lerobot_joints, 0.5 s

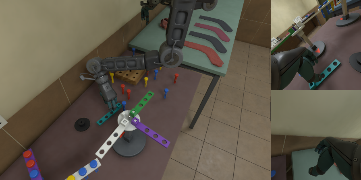R joints -30 12 -28 135 -41 -97 77, 282 -210 248, 0 0 -100, 57 -82 0, 60, tips 15 9 124, 21 84 125, 4 84 125, -12 85 122. L joints -6 7 14 86 -20 -106 129, 289 455 85, 0 0 -100, 82 -58 0, 39, tips 15 -20 124, 24 -74 125, 6 -74 126, -10 -40 66. Torso joints 571. Base. Camera 3 931 797, 19 -65 -74, -95 -30 2
{"right_j1.pos": -29.6, "right_j2.pos": 12.4, "right_j3.pos": -27.6, "right_j4.pos": 135.0, "right_j5.pos": -40.6, "right_j6.pos": -97.1, "right_j7.pos": 77.5, "right_grip.pos": 62, "right_thumb_x.pos": 14.9, "right_thumb_y.pos": 9.5, "right_thumb_z.pos": 124.2, "right_index_x.pos": 21.0, "right_index_y.pos": 83.9, "right_index_z.pos": 125.5, "right_middle_x.pos": 4.0, "right_middle_y.pos": 84.3, "right_middle_z.pos": 125.2, "right_ring_x.pos": -12.5, "right_ring_y.pos": 85.0, "right_ring_z.pos": 121.8, "left_j1.pos": -6.4, "left_j2.pos": 7.1, "left_j3.pos": 13.6, "left_j4.pos": 86.1, "left_j5.pos": -19.7, "left_j6.pos": -105.9, "left_j7.pos": 128.7, "left_grip.pos": 41, "left_thumb_x.pos": 14.9, "left_thumb_y.pos": -19.9, "left_thumb_z.pos": 124.3, "left_index_x.pos": 23.6, "left_index_y.pos": -73.8, "left_index_z.pos": 125.3, "left_middle_x.pos": 6.2, "left_middle_y.pos": -74.3, "left_middle_z.pos": 125.7, "left_ring_x.pos": -9.8, "left_ring_y.pos": -40.2, "left_ring_z.pos": 65.6, "t1.pos": 571.1, "forward.pos": 0.0, "left.pos": 0.0, "turn_left.pos": 0.0}

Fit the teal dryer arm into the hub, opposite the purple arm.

{"right_j1.pos": -29.6, "right_j2.pos": 12.4, "right_j3.pos": -27.6, "right_j4.pos": 135.0, "right_j5.pos": -40.6, "right_j6.pos": -97.1, "right_j7.pos": 77.5, "right_grip.pos": 62, "right_thumb_x.pos": 15.5, "right_thumb_y.pos": 9.1, "right_thumb_z.pos": 124.3, "right_index_x.pos": 21.0, "right_index_y.pos": 83.8, "right_index_z.pos": 125.4, "right_middle_x.pos": 4.0, "right_middle_y.pos": 84.8, "right_middle_z.pos": 124.9, "right_ring_x.pos": -12.5, "right_ring_y.pos": 84.8, "right_ring_z.pos": 121.8, "left_j1.pos": -0.4, "left_j2.pos": 5.4, "left_j3.pos": 17.9, "left_j4.pos": 72.5, "left_j5.pos": -19.6, "left_j6.pos": -100.8, "left_j7.pos": 137.0, "left_grip.pos": 41, "left_thumb_x.pos": 15.0, "left_thumb_y.pos": -20.2, "left_thumb_z.pos": 124.3, "left_index_x.pos": 23.6, "left_index_y.pos": -74.1, "left_index_z.pos": 125.3, "left_middle_x.pos": 6.2, "left_middle_y.pos": -74.3, "left_middle_z.pos": 125.6, "left_ring_x.pos": -9.8, "left_ring_y.pos": -40.4, "left_ring_z.pos": 65.5, "t1.pos": 571.2, "forward.pos": 0.0, "left.pos": -0.1, "turn_left.pos": 0.0}
